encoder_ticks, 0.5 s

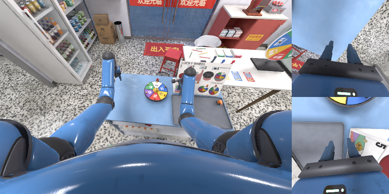R joints 12 23 88 0 -111 73, 555 -312 101, 1 0 -100, 100 9 1, 41. L joints 1 40 71 0 -111 12, 652 224 164, 0 0 -100, -23 97 0, 44. Torso joints 750. Base. Camera 97 -2 809, 50 -2 -87, -3 -100 0
2181,2307,3054,2052,786,2883,41,2058,2504,2851,2050,789,2189,44,750,0,0,2048

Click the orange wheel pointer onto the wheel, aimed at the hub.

2361,2339,3004,2050,802,2374,41,2058,2504,2851,2049,790,2189,44,750,0,0,2048
